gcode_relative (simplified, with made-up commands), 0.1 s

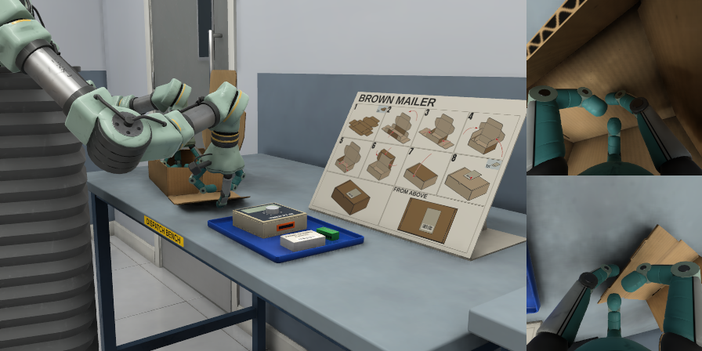R 484 -171 820, -1 29 -96, -5 96 29, 9, tips 0 0 147, 16 10 108, -16 9 108. L 458 178 810, 1 -9 -100, -3 100 -9, 14, tips 0 -6 141, 17 -9 108, -17 -10 109. Base. Camera 188 -1342 1125, 32 93 -20, 95 -32 0

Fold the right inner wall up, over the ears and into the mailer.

T1 G91 G1 X-0.4 Y10.2 Z3.1 A0.0 B0.0 C0.0 S9.7
T2 G91 G1 X0.1 Y0.3 Z-0.1 A0.0 B0.0 C0.0 S34.2
